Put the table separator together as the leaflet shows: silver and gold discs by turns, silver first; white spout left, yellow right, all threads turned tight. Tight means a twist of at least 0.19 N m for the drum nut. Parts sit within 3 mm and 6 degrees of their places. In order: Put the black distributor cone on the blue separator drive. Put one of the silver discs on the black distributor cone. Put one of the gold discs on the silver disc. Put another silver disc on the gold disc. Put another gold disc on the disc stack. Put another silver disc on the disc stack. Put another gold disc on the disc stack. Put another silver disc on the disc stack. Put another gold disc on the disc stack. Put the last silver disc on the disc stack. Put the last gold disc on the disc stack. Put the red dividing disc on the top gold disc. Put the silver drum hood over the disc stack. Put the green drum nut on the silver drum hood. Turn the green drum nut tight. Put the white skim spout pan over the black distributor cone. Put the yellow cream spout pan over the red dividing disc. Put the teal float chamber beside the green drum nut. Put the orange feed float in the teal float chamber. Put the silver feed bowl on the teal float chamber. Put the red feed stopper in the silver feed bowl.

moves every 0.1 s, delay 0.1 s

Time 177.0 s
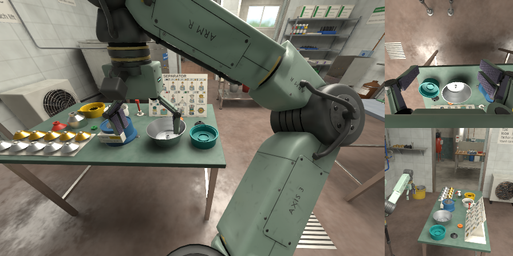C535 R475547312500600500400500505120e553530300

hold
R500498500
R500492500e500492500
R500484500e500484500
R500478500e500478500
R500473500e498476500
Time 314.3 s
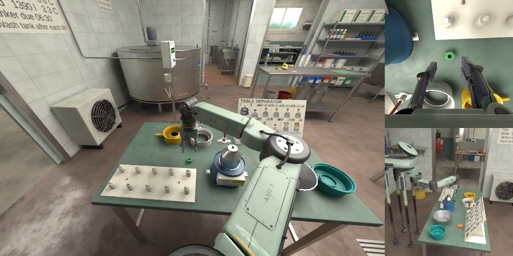C536 R496626374501600499400501509054e562568313

R500511500501500501500
hold
hold
R500503500500506500500
R500508501500513500500
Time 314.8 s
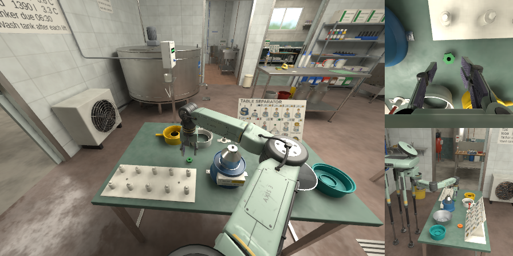C535 R496629374500600500401500513054e562569312

R500512501500518500500
R500515500500520500500
R500520500500516500500
R500524500500510500500
R500523500500504500500
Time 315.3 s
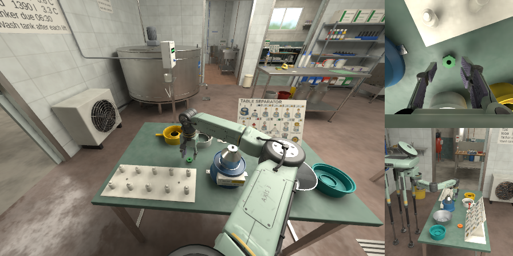C535 R496638374500600500408500540054e562573313

R500520500
R500511499
hold
R500500500
hold
R500500500500500500470
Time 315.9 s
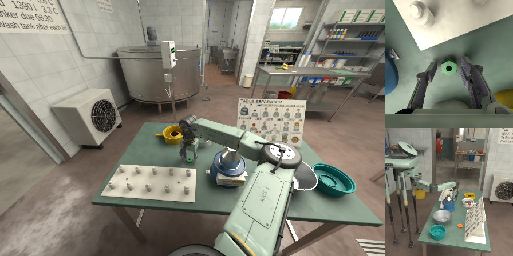C535 R496644374500600500409500541054e562575313

R500500500
hold
hold
hold
hold
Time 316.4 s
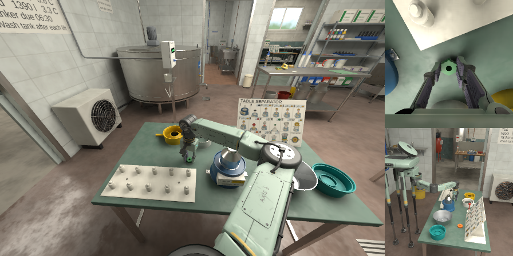C535 R496644374500600500409500541033e562575313

hold
hold
R500498500
R501486500
R503472499
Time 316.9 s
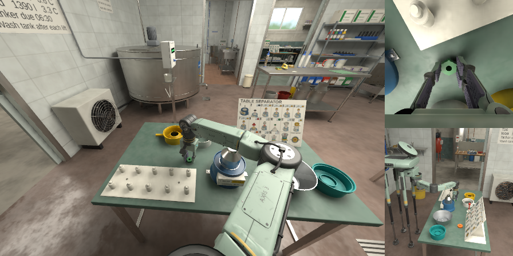C536 R496642374500600500409500541033e563574313

R510459496500498500500
R518453492500496500500
R525453490500494500500
R530455488499493500500
R534458486499492500500
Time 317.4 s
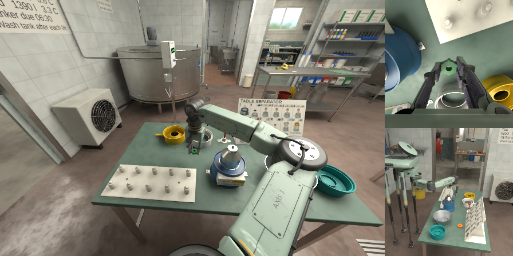C535 R504621371500600501406499535033e567565307

R537459485499491499500
R539462484499491499500
R540464484499491500500
R541466484500491500500
R542467484500490499500
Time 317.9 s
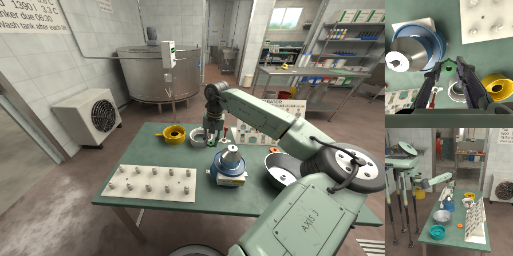C535 R524600363499600500402499519033e576558293

R542470483499490499500
R541475484499491500500
R532489487500493500500
R522503492500495500500
R511506496
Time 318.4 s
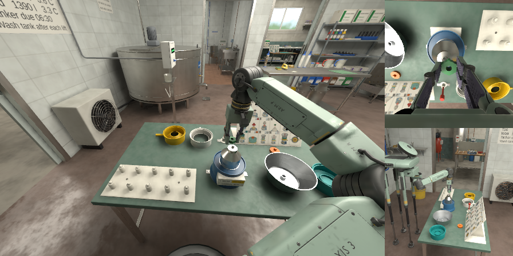C535 R544590355499600501400499503033e583557278

hold
R500500500500500499500
hold
R500501500
R500502500
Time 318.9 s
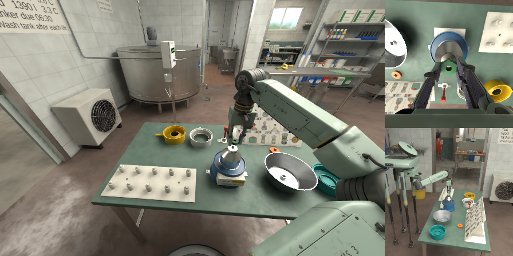C535 R545590354500600500400500502033e583557277

R500504500
R500505500
R500506500e500500499
R500507500e500497497
R500508500e499494497
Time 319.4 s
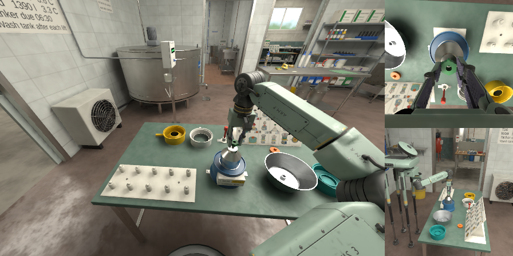C535 R545593354500600500400500502033e583557276

R500508500e499493496
R500508500500502500500e499493496
R500504500500512500500e499492496
R500502500500526500500e498490496
R500502500500540500500
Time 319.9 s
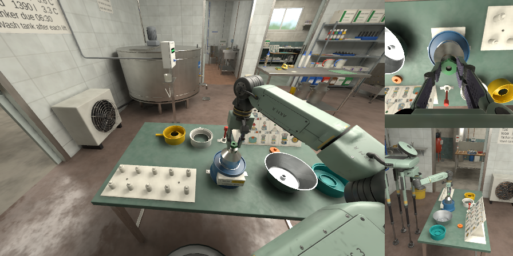C535 R545595355500600500402500520033e583553275

R500502500500550500500e498493497
R500502500500555500500
R500502500500556500500
R500502500500556500500e497489496
R500502500500556500500e500499499
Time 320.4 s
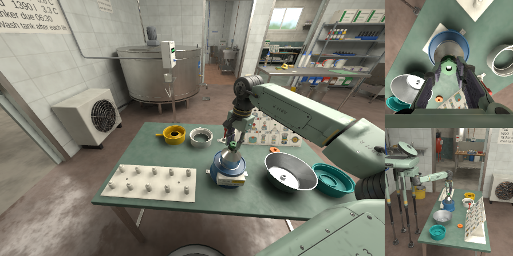C535 R545595355500600500449500586033e581548273

R500502500500556500500e501503500
R500502500500556500500e500499499
R500502500500556500500e501502500
R500502500500556500500
R500502500500555500500e501502500
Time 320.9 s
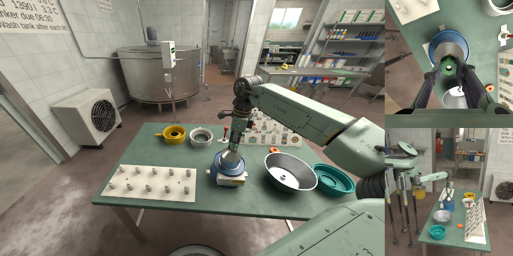C535 R545595355500600500553500585033e581547273

R500502500500556500500
R500502500500557500500e502505500
R500502500500556500500e501503500
R501502500500556500500e501503500
R501502500500555500500e500500499
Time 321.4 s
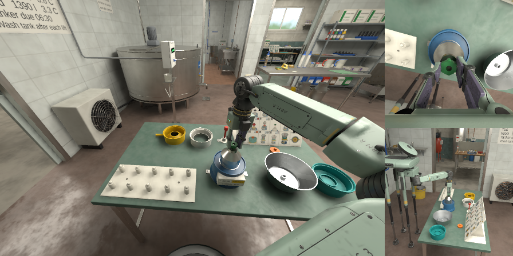C535 R545595355500600500600500502033e581547273

R501502500500557500500e501503500
R500502500500556500500e501502500
R500502500500556500500e500499499
R501502500500555500500e501501500
R501502500500555500500
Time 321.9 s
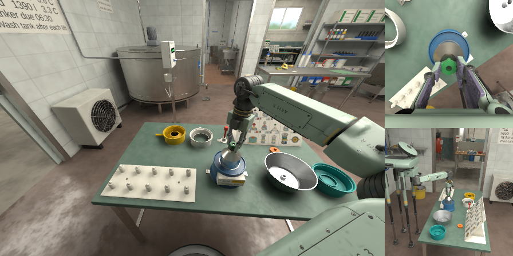C535 R545595355500600500563500423033e581547273

R501502500500556500500e501502500
R500502500500556500500e500501500
R500502500500555500500e502506501
R500502500500548500500e501503500
R501502500500537500500
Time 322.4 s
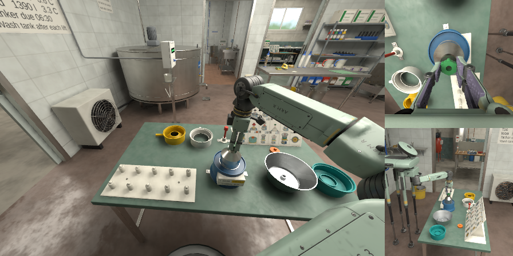C535 R545595355500600500472500404033e581547273

R501502500500521500500
hold
hold
R500502500500501500513
hold
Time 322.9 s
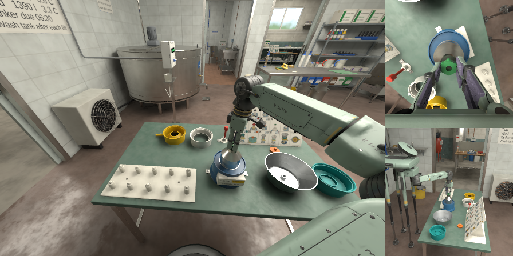C535 R545595355500600500448500414033e581546272

hold
hold
hold
hold
R500500500500497500500
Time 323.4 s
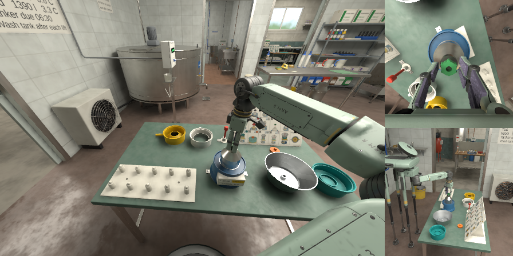C535 R545596355500600500448500415046e581546272

R500499500500487500500
R500498500500474500500
R500499500500460500500
R500500500500451500500
R500500500500447500500e505519507
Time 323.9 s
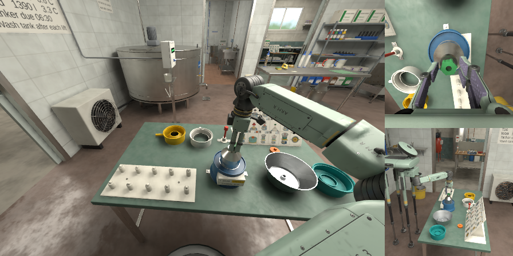C535 R545595355500600500499500400046e582550274

R500500500500445500500
R500500500500445500500e502509504
R500500500500444499500e500501501
R500500500500444500500
R500501500500446500500e500499500
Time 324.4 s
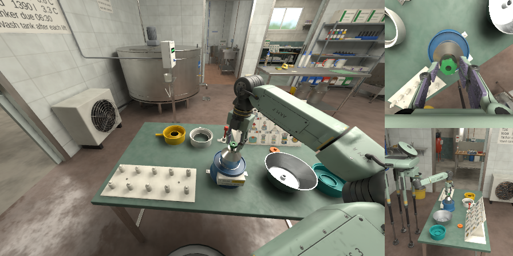C535 R545595355500600500577500437046e583555275

R500501501500445500500e500498499
R500499500500445500500e499495498
R499500500500444500500e500499499
R500500500500445500500
R500500500500444500500e500499499
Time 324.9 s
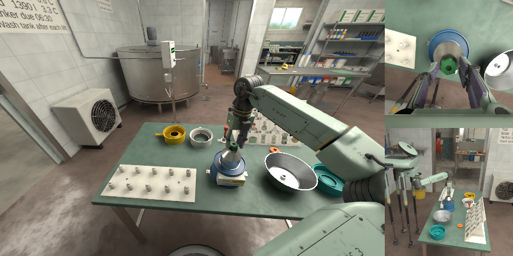C535 R545596355500600500592500540046e583556276

R500500500500445500500
R500499500500446500500e501502499
R500501500500445500500e500498499
R501500500500446500500
R500500500500445500500e500500500
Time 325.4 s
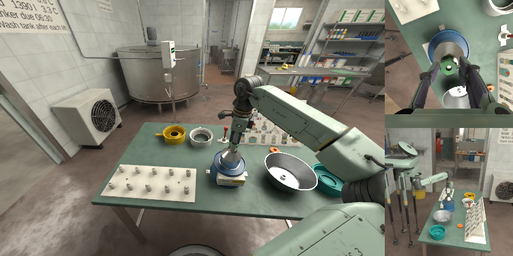C535 R545596355500600500517500599046e584556276

R500501500500445500500e499499500
R500500500500444500500e499499501
R500499500500445500500e499497500
R500500500500445500500
R500500499500445500500e500499500
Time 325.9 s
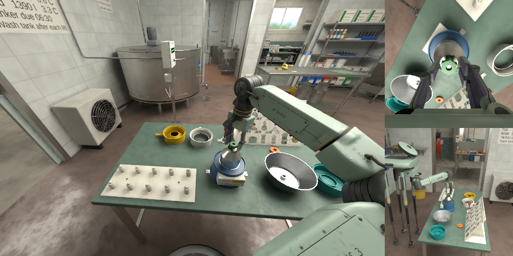C535 R545595355500600500427500568046e584556276

R500501500500446500500e499496499
R500499500500453499500
R500500500500465500500
R500500500500480500500
hold
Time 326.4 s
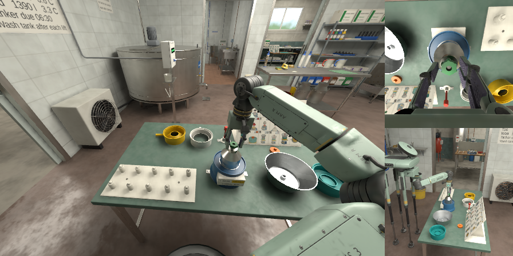C536 R545595355500600500400500503046e584557276

R499500500500499500500
hold
R500501500500500500478
R500500500
hold
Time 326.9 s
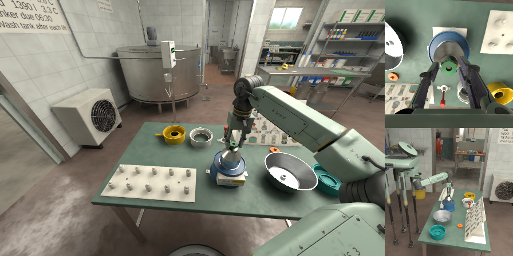C535 R545596355500600500400500502043e584557276

hold
hold
hold
hold
hold
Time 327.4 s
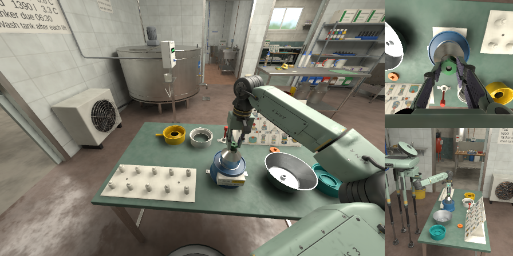C535 R545595355500600500400500502033e584557276

R500500500500502500500
R500500500500513500500
R500500500500526500500
R501500500500540500500
R501500500500550500500
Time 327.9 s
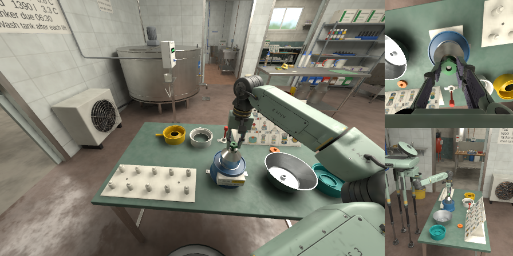C535 R545596355500600500406500535033e583554275

R501500500500554500500
R501500500500555500500e494480493
R501500500500555500500
R501500500500556500500e498493497
R501500500500557500500
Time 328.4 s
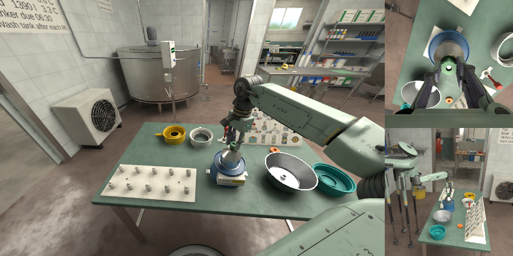C535 R545595355500600500477500597033e581547273

R501500500500556500500e502504501
R501500500500555500500
R501500500500554500500e500501501
R501500499500555500500e500500499
R501500499500555500500e502504500
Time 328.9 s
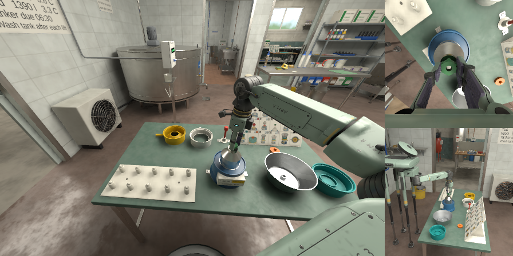C535 R545596355500600500570500572033e581547273

R501500499500555500500e501502500
R501500499500555500500e499498499
R501500499500555500500e500500500
R500500499500555500500e500500500
R500500499500556500500e501503501
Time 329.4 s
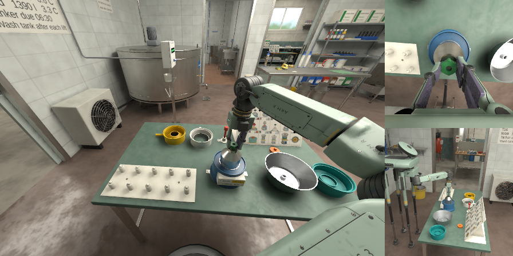C536 R545596355500600500598500481033e581547272

R500500499500555500500
R500500499500555500500e500500500
R500500499500555500500e500500500
R500500499500555500500e502506502
R500500499500556500500e500500500
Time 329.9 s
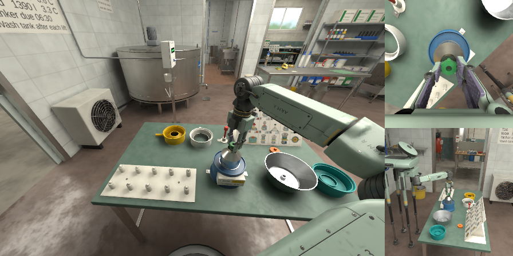C535 R545596355500600500537500407033e581547272

R500500500500555500500e500501501
R500500500500553500500e500500501
R500500500500545500500
R500500500500536500500
R500500500500520500500
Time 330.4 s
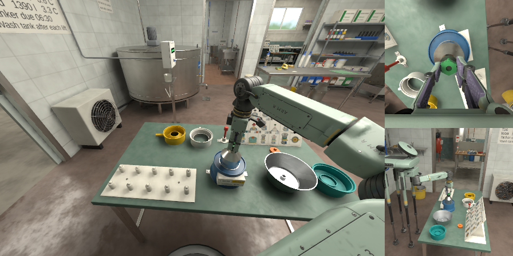C535 R545596355500600500454500411033e581545272

hold
hold
hold
R500500500500500500513
hold
hold
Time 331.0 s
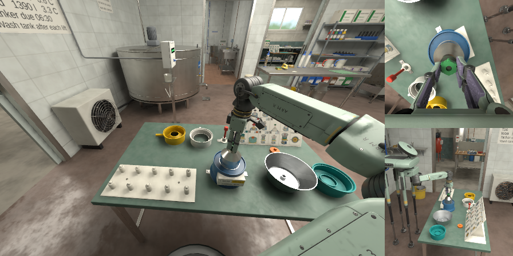C535 R545596355500600500448500414033e580545272

hold
hold
hold
R500500500500493500500
R500500500500481500500
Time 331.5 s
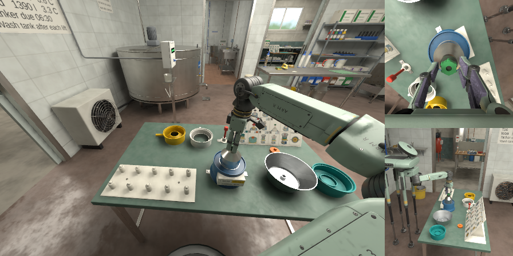C535 R545596355500600500452500413046e580545272

R500500500500467500500
R500500500500454500500
R500500500500448500500e506520507
R500501500500446500500
R500500500500445500500
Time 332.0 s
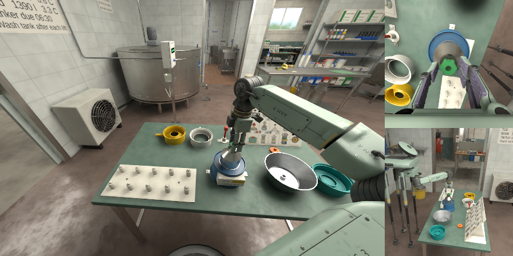C535 R545596355500600500529500404046e583553274

R500500500500445500500e502509503
R500500500500445500500e500501501
R500500500500445500500
R500500500500445500500e499499501
R500501500500445500500e499499501
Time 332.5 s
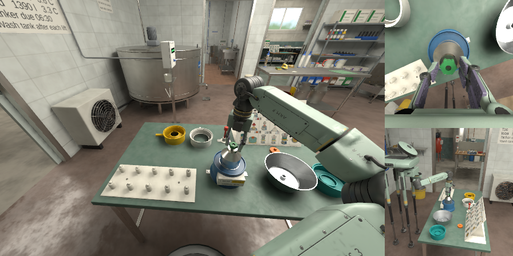C535 R545596355500600500596500472046e584556275

R500500500500445499500
R499500500500446500500e500499500
R500500500500445500500
R500499500500444500500e500499499
R500500500500445500500e499498500
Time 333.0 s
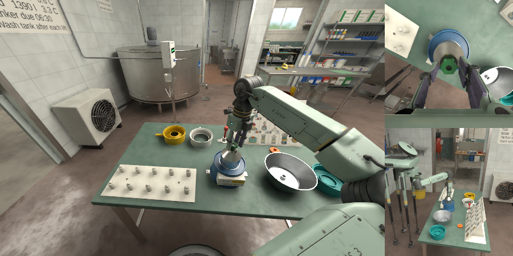C535 R545596355500600500575500566046e584556276

R500500500500446500500e500499499
R500500500500444500500e499496499
R500500500500444500500
R500500500500445500500e500501500
R500501500500446500500e500498499
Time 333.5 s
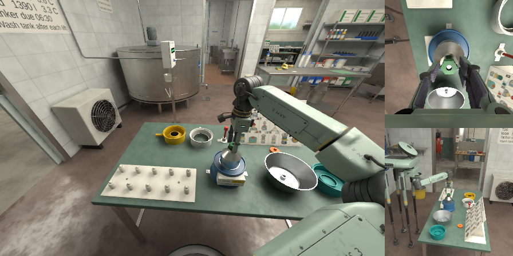C535 R545596355500600500496500600046e583556276

R501500500500446500500
R500500500500445500500e500499500
R500500500500445500500e499498500
R500499500500445500500
R500500500500451500500e499498500
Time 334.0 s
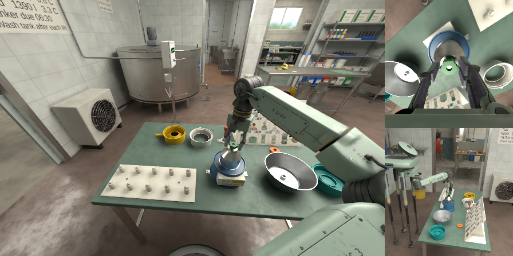C535 R545596355500600500410500543046e584557276

R500501500500459500500
R500499500500472500500e499496499
R500500500500486500500
hold
hold
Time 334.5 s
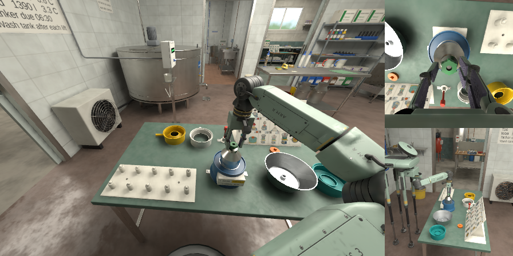C535 R545596355500600500400500501046e583555275

hold
R500500500500501500478
hold
R500500500500500500500
hold
hold
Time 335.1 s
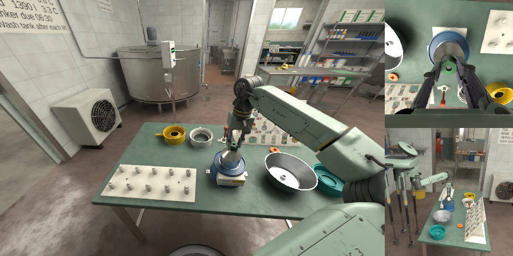C535 R545596355500600500400500502033e583555275

hold
hold
hold
R500500500500507500500
R500500500500519500500
